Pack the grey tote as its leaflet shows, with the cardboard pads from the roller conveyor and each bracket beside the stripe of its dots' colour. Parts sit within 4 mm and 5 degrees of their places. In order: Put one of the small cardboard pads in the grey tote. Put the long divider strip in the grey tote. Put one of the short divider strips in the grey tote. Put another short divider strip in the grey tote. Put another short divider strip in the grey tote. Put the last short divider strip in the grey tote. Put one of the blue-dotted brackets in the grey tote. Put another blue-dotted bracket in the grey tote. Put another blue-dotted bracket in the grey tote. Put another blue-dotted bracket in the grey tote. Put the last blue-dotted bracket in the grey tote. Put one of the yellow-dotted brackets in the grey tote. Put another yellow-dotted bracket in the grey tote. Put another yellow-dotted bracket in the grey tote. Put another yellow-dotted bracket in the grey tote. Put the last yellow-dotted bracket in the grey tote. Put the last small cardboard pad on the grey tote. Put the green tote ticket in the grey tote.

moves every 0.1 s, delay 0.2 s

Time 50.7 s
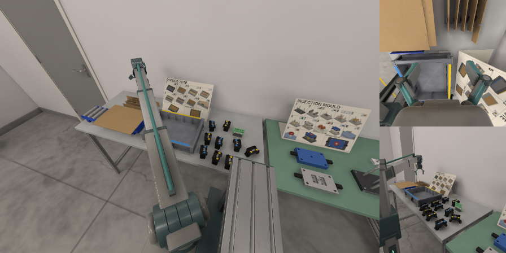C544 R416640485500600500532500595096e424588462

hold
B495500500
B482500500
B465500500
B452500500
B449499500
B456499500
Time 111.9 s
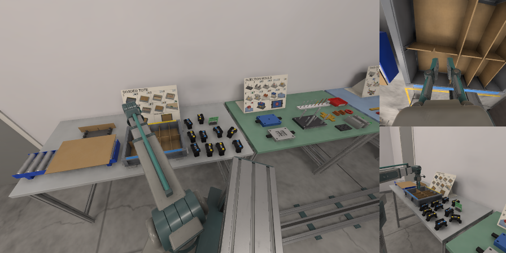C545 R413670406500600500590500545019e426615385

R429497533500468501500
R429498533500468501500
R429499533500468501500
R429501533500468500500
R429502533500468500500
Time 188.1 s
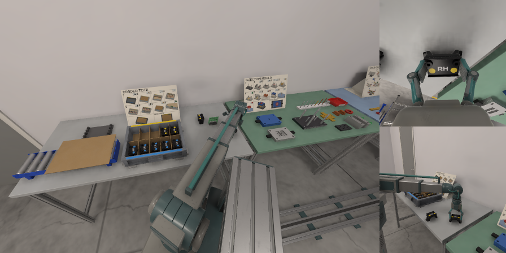C545 R581689431500600500563500577069e568631410

hold
R500493500
R500483500
R500466500
R498453499
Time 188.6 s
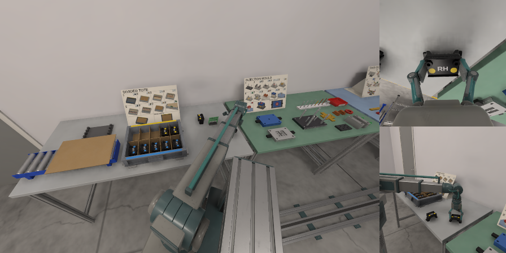C545 R581687431500600500563500577069e568629410

R490451499500499500500
R478458499500497500500
R457472498500493500500
R439484497500490500500
R426492496500487500500
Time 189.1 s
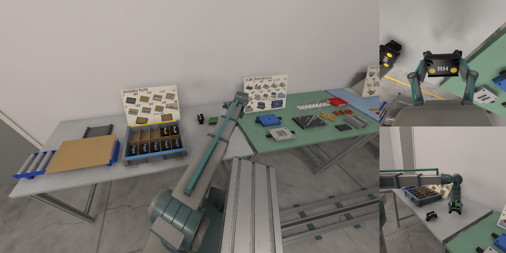C545 R575669431500600500561500579069e562614409

R420495496500486500500
R418495496500486501500
R418495496500486501500
R418496495500486501500
R418496496500485501500
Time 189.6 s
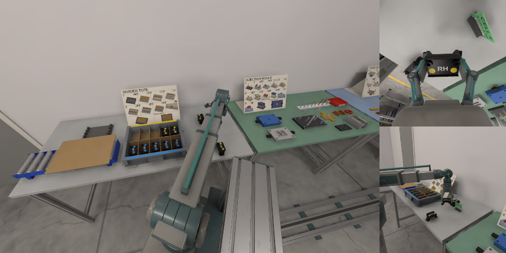C545 R545667430501600500546500589069e539612407

R417497496500485501500
R417498496500486500500
R417499496500486500500
R418500496500486501500
R418500496500485501500
